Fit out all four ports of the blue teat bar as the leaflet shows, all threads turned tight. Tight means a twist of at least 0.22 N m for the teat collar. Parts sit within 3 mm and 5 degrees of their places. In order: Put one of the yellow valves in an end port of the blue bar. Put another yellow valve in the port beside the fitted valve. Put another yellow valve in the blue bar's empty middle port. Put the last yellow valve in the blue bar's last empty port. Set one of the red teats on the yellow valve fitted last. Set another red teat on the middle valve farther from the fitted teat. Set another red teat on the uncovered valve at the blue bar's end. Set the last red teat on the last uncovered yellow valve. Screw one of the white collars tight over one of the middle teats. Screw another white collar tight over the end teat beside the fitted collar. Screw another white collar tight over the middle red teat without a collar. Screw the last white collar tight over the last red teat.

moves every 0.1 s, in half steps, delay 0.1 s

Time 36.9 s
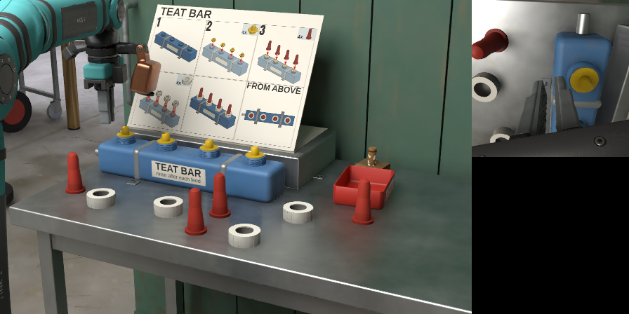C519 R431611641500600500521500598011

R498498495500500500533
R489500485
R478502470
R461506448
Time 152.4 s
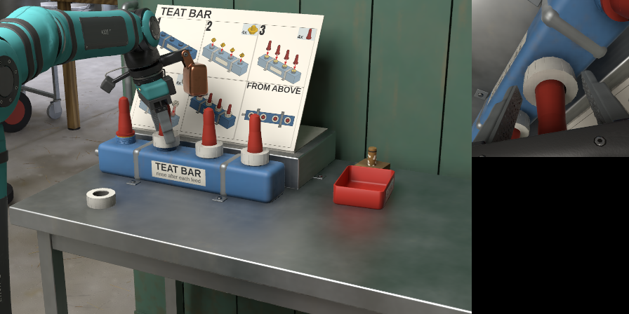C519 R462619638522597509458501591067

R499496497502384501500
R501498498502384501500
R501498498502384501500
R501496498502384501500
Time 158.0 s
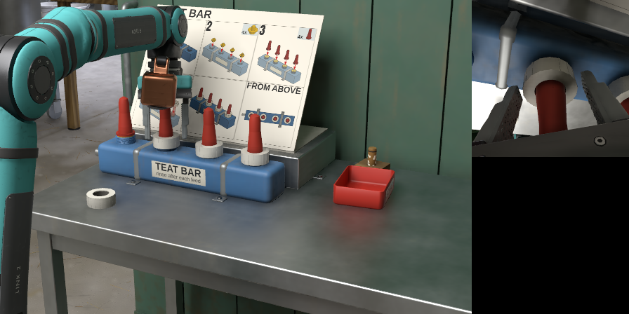C519 R462619638503597476599500514067

R500498496500358500500
R499496497501360498500
R501498498501362498500
R501498498501366498500
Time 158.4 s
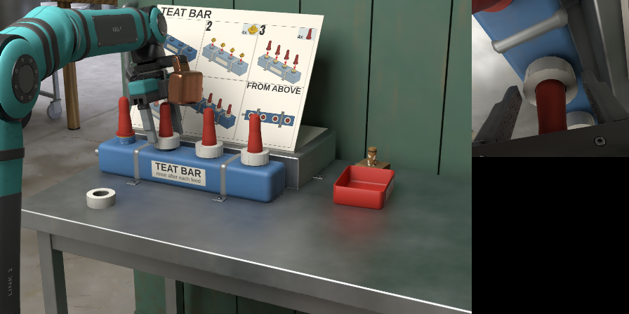C519 R462619638520597487553500585067

R501498498501370498500
R499496497502376501500
R500496496502380501500
R501496498502382501500
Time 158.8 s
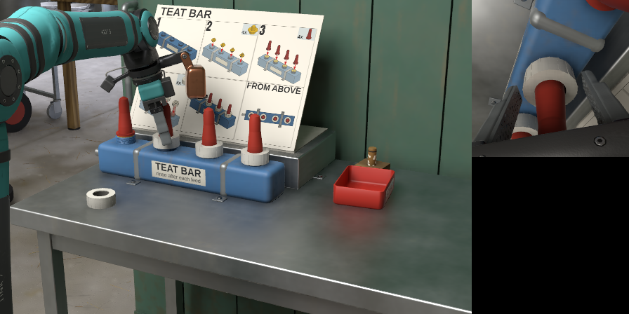C519 R462619638524597505476501597067

R501498498502382501500
R501498498502384501500
R501498498502384501500
R499496497502384501500
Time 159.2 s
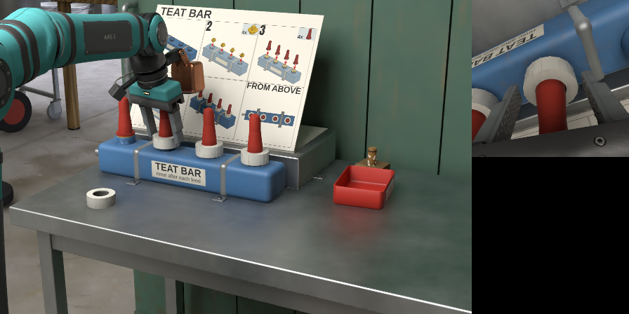C519 R462619638513597519417500556067

R499496497502384501500
R499498497502384501500
R501498498500384500500
R501498498500382500500
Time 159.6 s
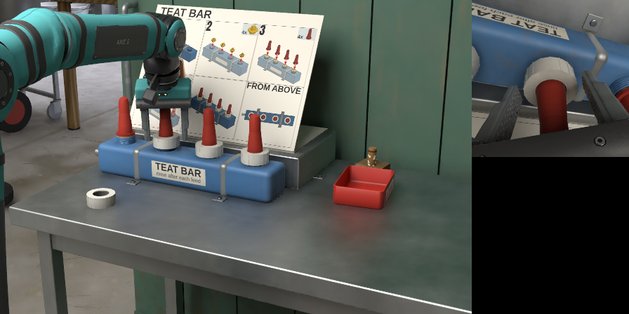C519 R462619638497597524401500489067

R500498500500378500500
R499498497502374501500
R499498497500370500500
R499498497500366500500
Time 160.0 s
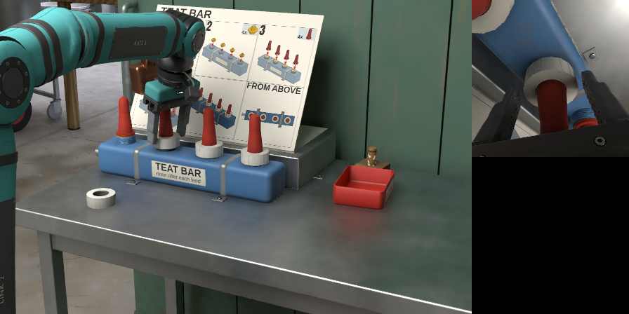C519 R462619638482597516435500424067

R498498499500364500500
R499498497497360501500
R501498498498358499500
R501496498498356499500
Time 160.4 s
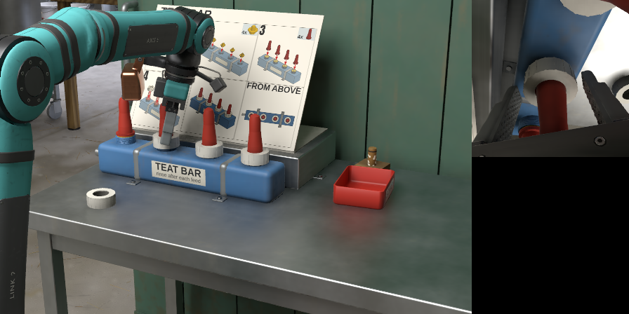C519 R462619638476597498512501401067

R498498499498366499477
R499496497498408499500
R499498497498466499500
R500498496500542500500
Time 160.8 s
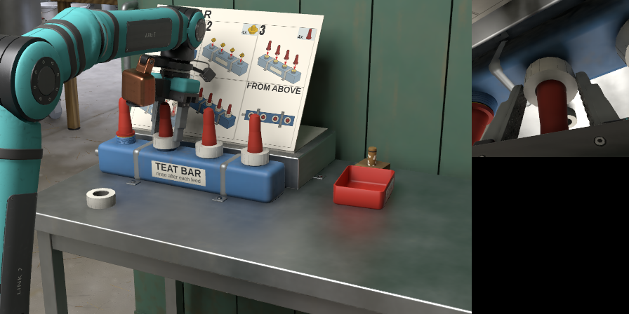C519 R462619638485597481579500439055

R501498496500598500500
R501498496500632500500
R501498496500644500500
R501498498500644500500
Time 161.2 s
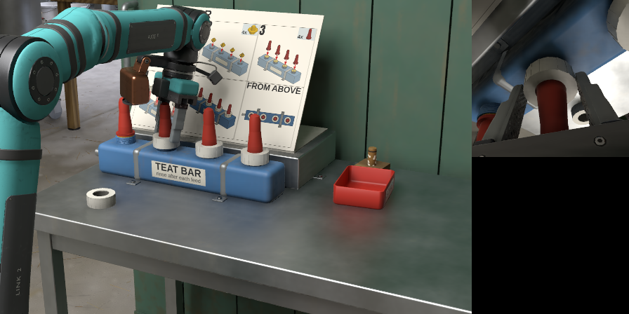C519 R462619638479597489547500412055

R499498497500642500500
R499498497499638502500
R499498497500636500500
R501498498500632500500
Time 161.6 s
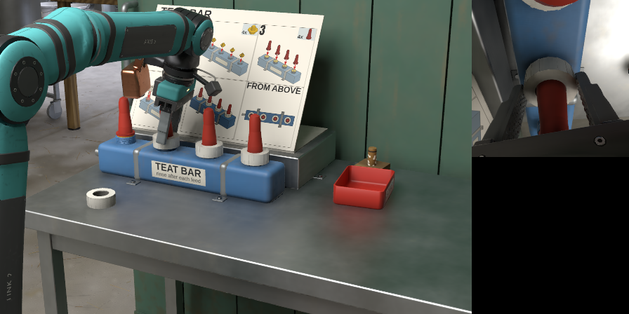C519 R462619638478597509463500407055

R501498498500626500500
R501498498500622500500
R501498498500620500500
R499498497502618501500
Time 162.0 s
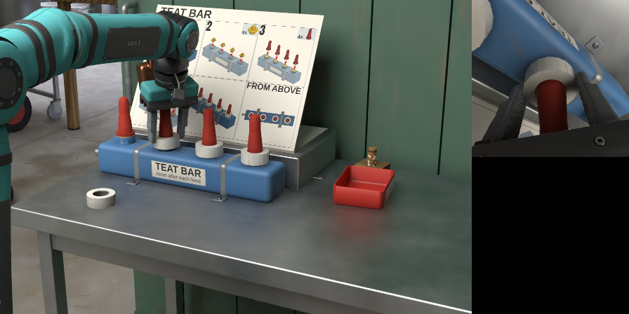C519 R462619638491597522408500460055

R501498498502614501500
R501498498502612501500
R501498498500612500500
R501498498500614500500
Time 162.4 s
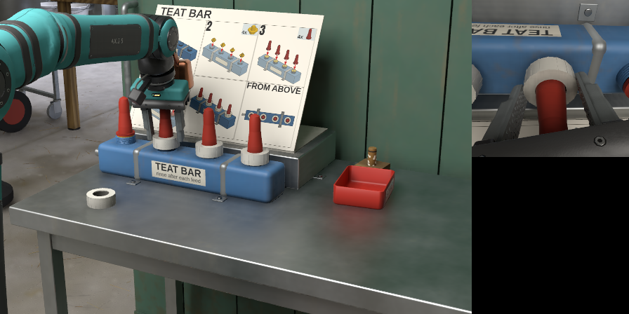C519 R462620638507597523405500530055

R501498498502616501500
R501498498502618501500
R501498498500618500500
R501498498500622500500
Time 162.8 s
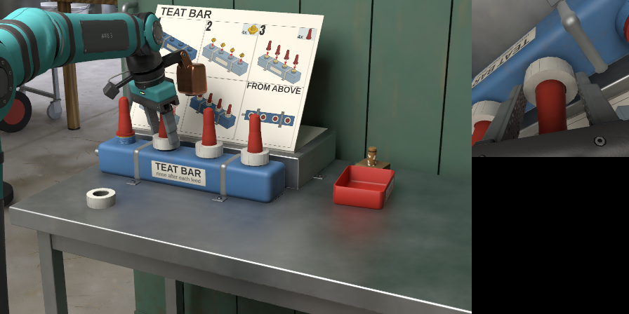C519 R462620638520597512447500585055

R501498498500626500500
R501498496501630498500
R501498496501634498500
R501498496500636500500
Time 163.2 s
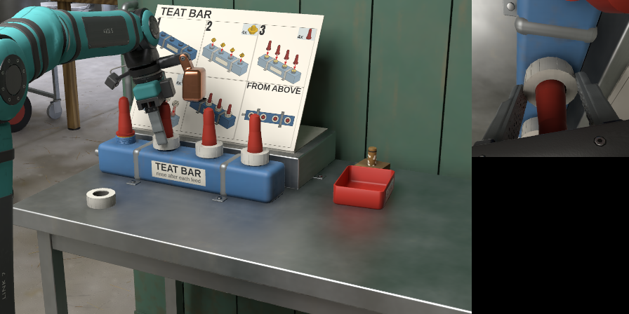C519 R462620638523597495520500598055

R501498496500640500500
R501498496500642500500
R501498496500646500500
R501498496500634500500
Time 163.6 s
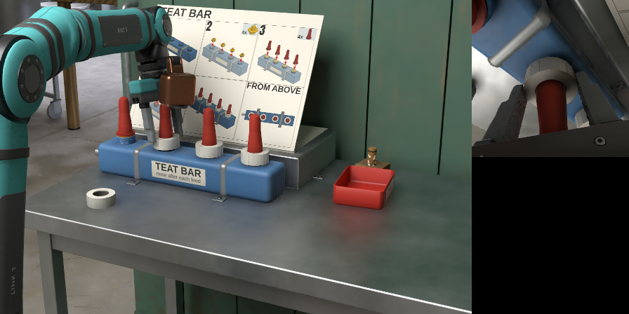C519 R462620638512597479587500549055

R501498496500592500500
hold
hold
hold
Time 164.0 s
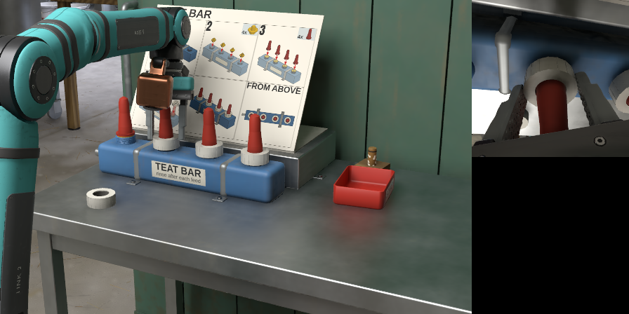C519 R462620638497597476599500489055

R501498496500492500512
R501498496500456500500
R501498496500412500500
R499496497500382500500
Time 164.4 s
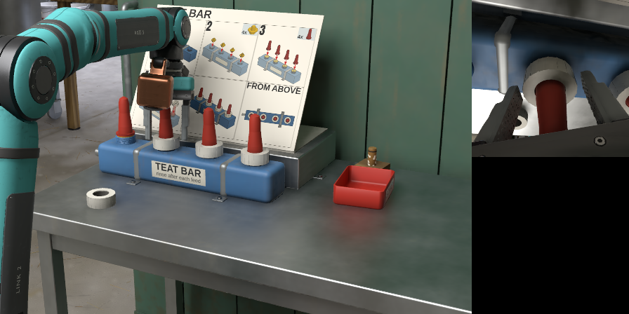C519 R462620638499597476600500496067

R498496499500370500500
R499498497501370498500
R499496497501368498500
R499496497501368498500
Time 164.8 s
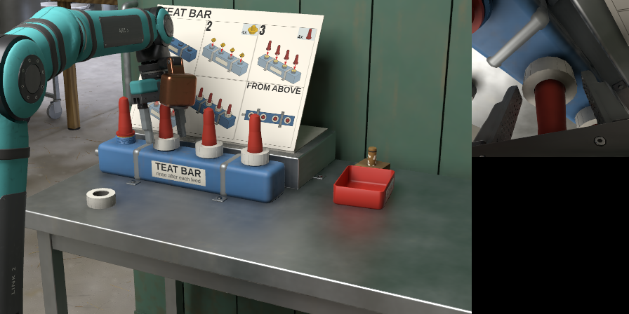C519 R462620638515597482576500565067

R501496498501370498500
R501498498500372500500
R500498496502374501500
R501498498502376501500
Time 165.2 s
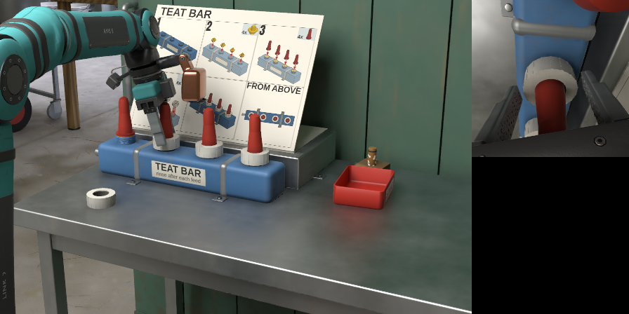C519 R462620638524597498505501600067

R501496496503378499500
R501498498503382499500
R499496497502384501500
R501498498502386501500
